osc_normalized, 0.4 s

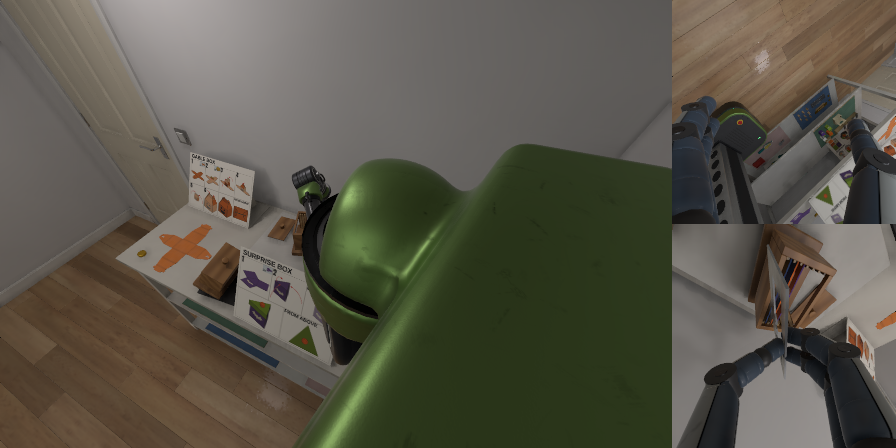R 466 -755 1107, 39 -18 -90, 66 74 14, 0, tips 0 -6 144, 12 6 146, -12 5 146. L 370 591 1026, 38 -33 -86, 70 -51 50, 126, tips 0 75 145, 12 -74 147, -12 -74 147. Base. Head -67 46. Camera 65 -74 1816, 28 -64 -72, -92 -40 0

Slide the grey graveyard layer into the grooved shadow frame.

[0.210, 0.038, -0.024, -0.021, -0.011, -0.479, 1.00, 0.000, 0.000, 0.000, 0.000, 0.000, 0.000, 0.000, 0.000, 0.000, 0.000, 0.000, 0.000, 0.000, 0.000, 0.000, -1.00, 0.000, 0.000, 0.000, 0.000, 0.000, 0.000, 0.000, 0.000, 0.000, 0.000, 0.000, 0.000, 0.000, 0.000]
